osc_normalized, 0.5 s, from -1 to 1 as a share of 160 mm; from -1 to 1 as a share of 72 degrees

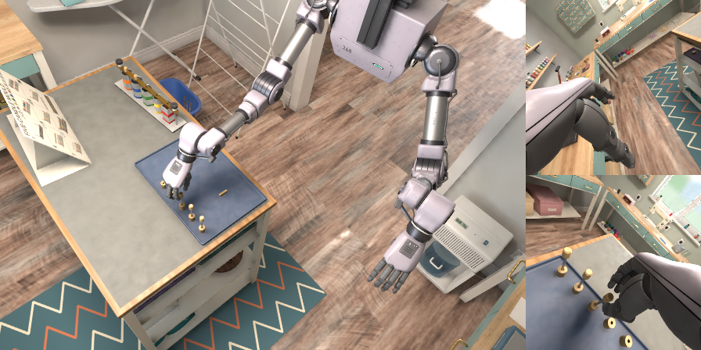R 725 -247 115, 0 0 -100, 100 9 0, 27, tips 15 26 124, 22 68 125, 5 68 125, -11 40 66, -27 38 59. L 592 425 292, 0 0 -100, -100 0 0, 96, tips 15 12 123, 26 -105 124, 5 -106 125, -16 -106 122, -40 -102 103. Base. Camera 1181 348 1292, -49 -30 -82, -62 78 9

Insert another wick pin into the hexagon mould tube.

[0.002, -0.001, -0.052, 0.000, 0.000, 0.000, 0.49, -0.001, 0.012, 0.001, 0.001, -0.013, 0.000, 0.000, -0.014, 0.000, 0.000, 0.000, 0.000, 0.000, 0.000, 0.000, 0.000, 0.000, 0.000, 0.000, 0.000, 0.000, -1.00, 0.000, 0.000, 0.000, 0.000, 0.000, 0.000, 0.000, 0.000, 0.000, 0.000, 0.000, 0.000, 0.000, 0.000, 0.000, 0.000, 0.000, 0.000]
